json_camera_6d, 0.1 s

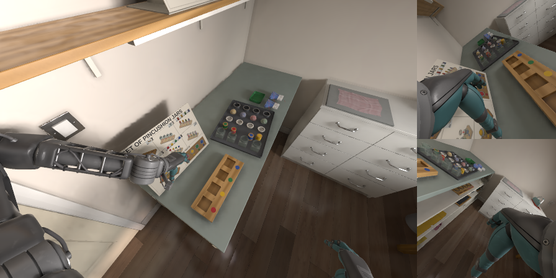R 397 407 458, 0 60 80, 49 -69 53, 96, tips 15 -12 123, 21 106 124, 4 106 125, -13 107 122. L -130 142 629, -1 60 80, -50 69 -52, 96, tips 15 12 123, 21 -106 124, 4 -106 125, -13 -107 122. Base. Head 30 53. Camera 751, 0 -61 -79
{"right": {"position": [0.397, 0.407, 0.458], "rotation": [-0.872, -0.390, 0.296, 0.490, -0.695, 0.527], "gripper": 0.096, "thumb": [0.015, -0.012, 0.123], "index": [0.021, 0.106, 0.124], "middle": [0.004, 0.106, 0.125], "ring": [-0.013, 0.107, 0.122]}, "left": {"position": [-0.130, 0.142, 0.629], "rotation": [0.868, 0.401, -0.292, -0.496, 0.694, -0.521], "gripper": 0.096, "thumb": [0.015, 0.012, 0.123], "index": [0.021, -0.106, 0.124], "middle": [0.004, -0.106, 0.125], "ring": [-0.013, -0.107, 0.122]}, "base": [0.000, 0.000, 0.000], "head": [0.521, 0.917]}

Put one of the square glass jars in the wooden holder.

{"right": {"position": [0.397, 0.407, 0.458], "rotation": [-0.872, -0.390, 0.296, 0.490, -0.695, 0.527], "gripper": 0.096, "thumb": [0.015, -0.012, 0.123], "index": [0.021, 0.106, 0.124], "middle": [0.004, 0.106, 0.125], "ring": [-0.013, 0.107, 0.122]}, "left": {"position": [-0.130, 0.142, 0.629], "rotation": [0.868, 0.402, -0.292, -0.496, 0.694, -0.521], "gripper": 0.096, "thumb": [0.015, 0.012, 0.123], "index": [0.021, -0.106, 0.124], "middle": [0.004, -0.106, 0.125], "ring": [-0.013, -0.107, 0.122]}, "base": [0.006, -0.001, 0.017], "head": [0.521, 0.917]}
